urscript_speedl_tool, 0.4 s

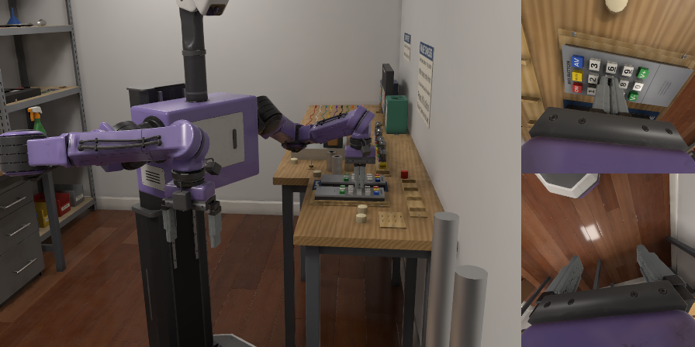R -158 448 1041, 0 100 0, 94 0 -35, 94. L 304 532 1636, 0 100 0, -98 0 18, 5. Base. Camera 589, -1 29 96, 100 3 0

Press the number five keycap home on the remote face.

speedl(in_tool([0.000, 0.000, 0.000, 0.00, 0.00, 0.00]), a=5) # right
rq_move(1) # right
speedl(in_tool([-0.076, 0.019, -0.201, 0.00, 0.00, 0.00]), a=5) # left
rq_move(234) # left
set_base([0.000, 0.000, 0.000])
